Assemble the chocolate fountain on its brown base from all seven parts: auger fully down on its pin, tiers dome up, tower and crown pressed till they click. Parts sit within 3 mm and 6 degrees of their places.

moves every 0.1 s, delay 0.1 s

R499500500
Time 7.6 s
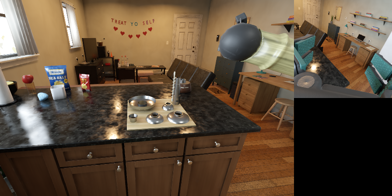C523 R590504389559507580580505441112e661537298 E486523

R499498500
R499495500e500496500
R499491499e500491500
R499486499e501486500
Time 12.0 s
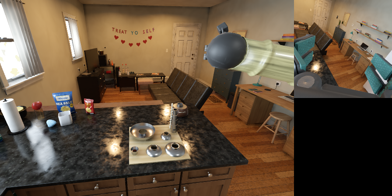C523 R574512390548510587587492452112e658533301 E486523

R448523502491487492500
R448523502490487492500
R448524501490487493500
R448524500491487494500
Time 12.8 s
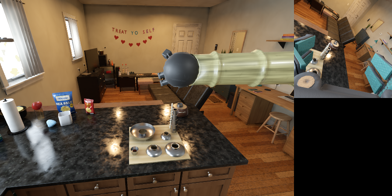C523 R529534391518529594593464493112e639516315 E486523

R449525496490488495500
R449524495490488495500
R448524494490488496500
R448524494490489497500
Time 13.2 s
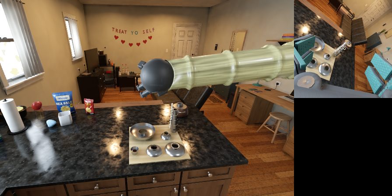C523 R507545390505541591590458514112e625510324 E486523

R449525493489489497500e466495522
R450525492489489497500e466497522
R450525491489490498500e464498521
R449525490489490499500
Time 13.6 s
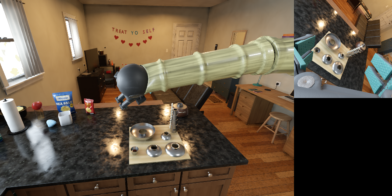C523 R485556387495555583584457534112e610506333 E486523

R449525489489490499500
R451525488489490499500
R451525487489491500500
R451525487489492501500e463510521
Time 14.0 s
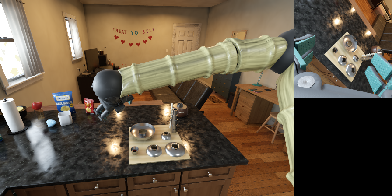C523 R464567382485568572577463552112e593506342 E486523

R451525486488492501500e464513521
R451525485488492501500e464514520
R452525484488492502500
R452525483487492502500
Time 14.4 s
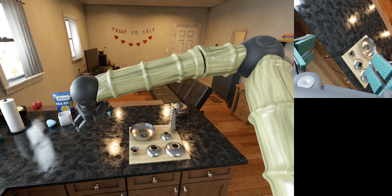C523 R443579375477579557571473565112e576510350 E486523

R453526483487493502500
R453525482487494503500
R455523482488495503500
R460521483489495503500e469525514
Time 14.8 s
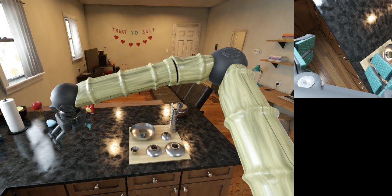C523 R422590368471588538565489575112e560518358 E486523

R470516487491496503500
R481510492494498502500
R491504496
hold
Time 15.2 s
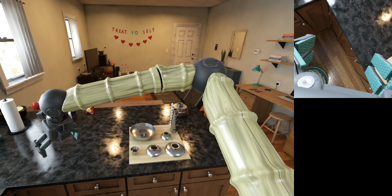C523 R411597363467591526562499579112e548526362 E486523

hold
hold
R500500500
B500500496
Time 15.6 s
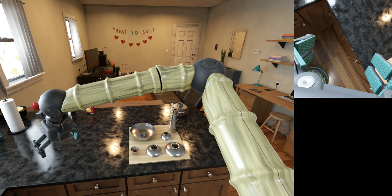C523 R411596363467591526562500579112e548526362 E486523

B501500488
B502500480
R502500501 B502500472
B502500464
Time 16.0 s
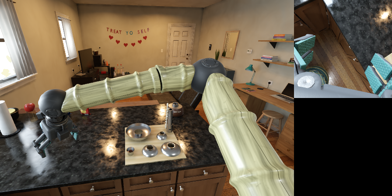C523 R411596363467591526562500579112e547526363 E486523

R501499500 B503500456
B504500449
B504500443
R501500501 B504500437
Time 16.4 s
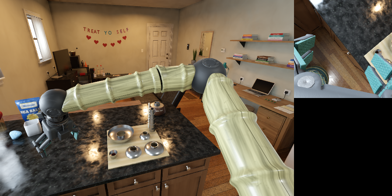C523 R411596363467591526562500579112e545526363 E486523

B505500432
B506500428
B506500424
B505500421
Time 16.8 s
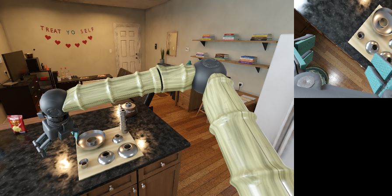C523 R411596363467591526562500579112e549526362 E486523

R501500499 B505500419
B506499418
B506500418
B506500419
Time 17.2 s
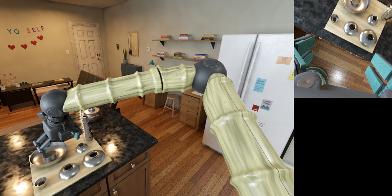C523 R411596363467591526561500579112e549526362 E486523

B506500420
B506500422
B506500425
B505500430
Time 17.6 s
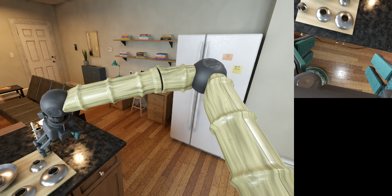C523 R411596363467591526561500579112e549526362 E486523

B505500435
B505500440
B504500446
R499500500 B503500453
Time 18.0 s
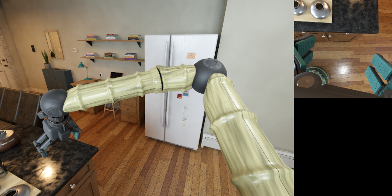C523 R411596363467591526561500579112e546526363 E486523

B503500460
R498500499 B503500468
R498500499 B502500476
B501500484
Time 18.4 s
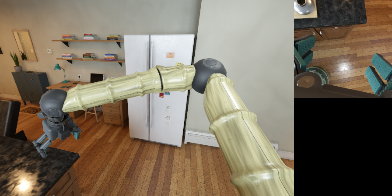C523 R411596363467590526561500579112e547526363 E486523

R498499498 B501500492
B503500498
R499500500 B508500501
B516500501
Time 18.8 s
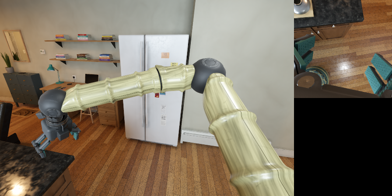C523 R410596363467590526561500579112e548526362 E486523

B524500500
B531500499
B537500499
B543500499
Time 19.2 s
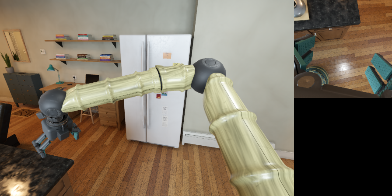C523 R411596363467590527562500579112e549526360 E486523

B549500499
B554500499
B557500500
B560500500
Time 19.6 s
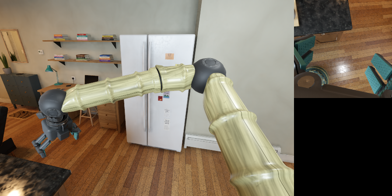C523 R411596363467591526562500579112e549526359 E486523

B562500500
B563500500
B562500500
B561500500
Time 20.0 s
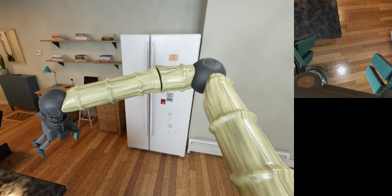C523 R411596363467591526562500579112e549526359 E486523

B558500500
B555500500
B551500500
B546500500
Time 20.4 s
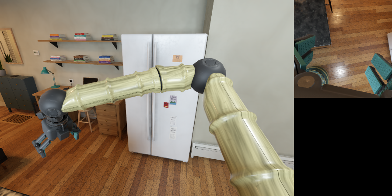C523 R411596363467591526562500579112e549526359 E486523

B540500500
B533500500
B527500500
B519500500
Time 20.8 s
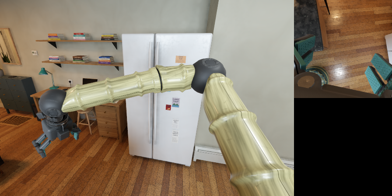C523 R411597363467591526561500579112e549526360 E486523

B511500501
hold
B502500506
B504500514
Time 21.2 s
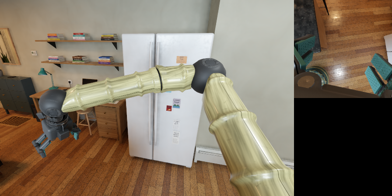C523 R411596363467591526562500579112e548526362 E486523

B506500523
R497502502 B507500530
B510500537
B512500544
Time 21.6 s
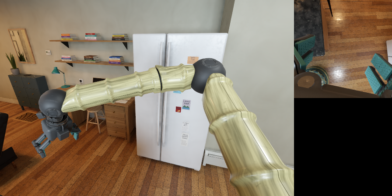C523 R410597363467591526562500579112e550526361 E486523

R499500499 B514501552
B516501558
B518501562
B519501568
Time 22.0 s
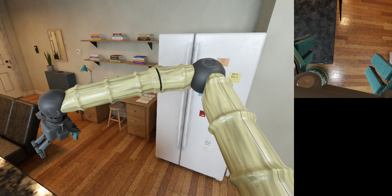C523 R410596363467591526562500579112e552526360 E486523

R499500499500499500500 B520501573
B521502576
B522502579
B523502580
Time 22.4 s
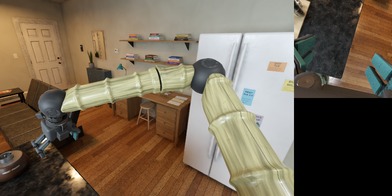C523 R410597363466591526561500579112e548526362 E486523

R499499499 B524502581
B523502581
B523502581
B522502579
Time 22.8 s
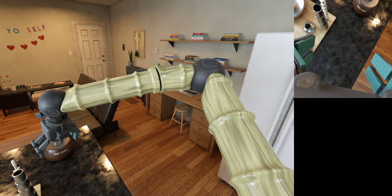C523 R410596363466591526561500579112e552526359 E486523

B522502577
B521502574
B520502569
B518501564
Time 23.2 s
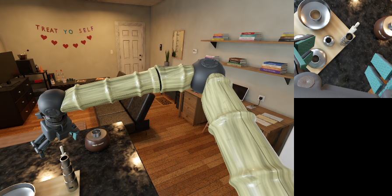C523 R410596362467591526561500579112e552526360 E486523

B517501560
B515501555
R501500500 B513501548
B511501540
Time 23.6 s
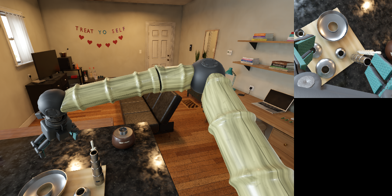C523 R410596363467591526561500579112e551526361 E486523

B509501533
B507501525
B505501517
R502499500500501500500 B502501509
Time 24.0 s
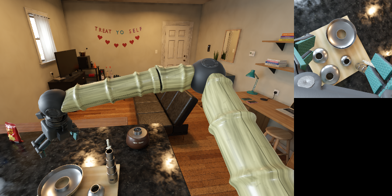C523 R410597363467591526561500579112e548526362 E486523

R502499500
hold
hold
hold
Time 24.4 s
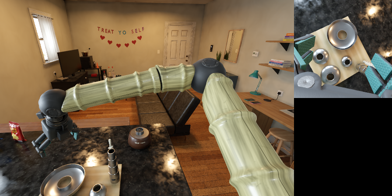C523 R411596363467591526562500579112e548526362 E486523

hold
hold
B500500500
E510506
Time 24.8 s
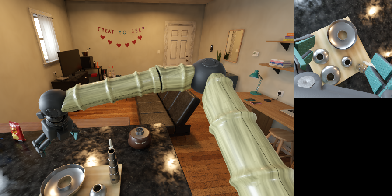C523 R411596363467591526562500579112e548526362 E486523

E535521
E568540
E594555
E604560
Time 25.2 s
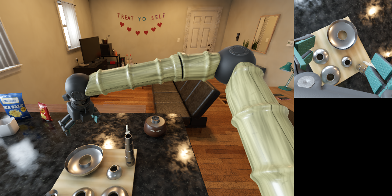C529 R436594377472591532574500567112e571524352 E496529

E592554
E562536
hold
hold
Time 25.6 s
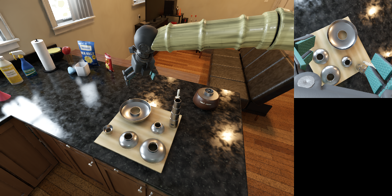C541 R494589392485591540593500536112e611519320 E517541

hold
hold
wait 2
R498509504
R497520509
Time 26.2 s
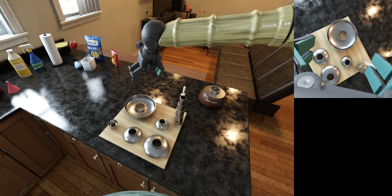C542 R498589392486591540594500533112e614519317 E518542

R495533515
R494543519500499500500
R493548521
R493550521501498501500
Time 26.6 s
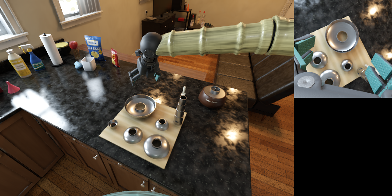C542 R496602398486591540594500534112e610525323 E518542

R493550522
R493550522501498500500e488534517
R492551522501498500500
R493551522
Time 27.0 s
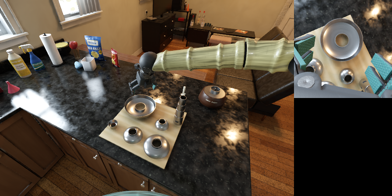C542 R493624408485591539593500536112e605539331 E518542

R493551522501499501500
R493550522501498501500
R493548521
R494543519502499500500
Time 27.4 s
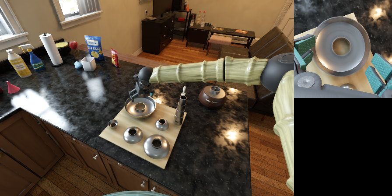C542 R490647417483590539592500539112e598554337 E518542

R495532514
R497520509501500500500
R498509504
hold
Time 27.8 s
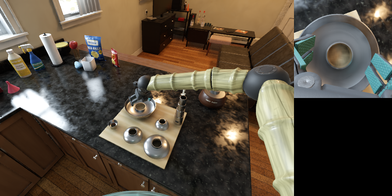C542 R488661424483590540592500539112e592564340 E518542

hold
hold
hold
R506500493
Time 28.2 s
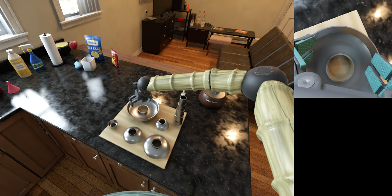C542 R488662424483590540592500539112e592564340 E518542

R511501486
R512501483499500500500
R509500486
R505500493
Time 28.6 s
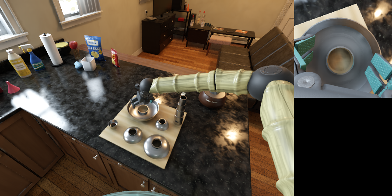C542 R492662419483590540592500539112e598563338 E518542

hold
hold
hold
R499506501
